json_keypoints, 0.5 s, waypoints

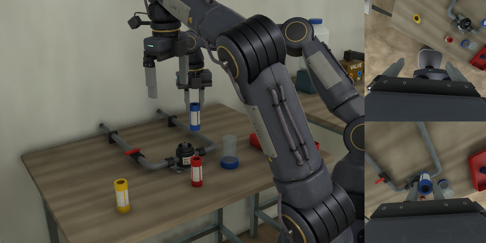R 600 -178 182, 0 -1 -100, -71 -71 0, 34. L 451 138 367, 0 0 -100, 0 -100 0, 110. Base. Camera -128 861 663, 55 -74 -39, -81 -59 -4
{"right": {"points": [599.6, -176.9, 301.9, 618.8, -158.6, 181.8, 580.8, -196.6, 182.0]}, "left": {"points": [451.7, 137.8, 487.5, 451.5, 72.9, 367.4, 451.5, 202.9, 367.5]}, "base": [0.0, 0.0, 0.000]}

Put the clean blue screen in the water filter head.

{"right": {"points": [590.6, -103.6, 298.9, 607.8, -87.1, 178.8, 573.9, -121.0, 178.9]}, "left": {"points": [451.6, 138.5, 487.4, 451.4, 73.5, 367.4, 451.4, 203.5, 367.5]}, "base": [-0.1, 0.0, 0.000]}
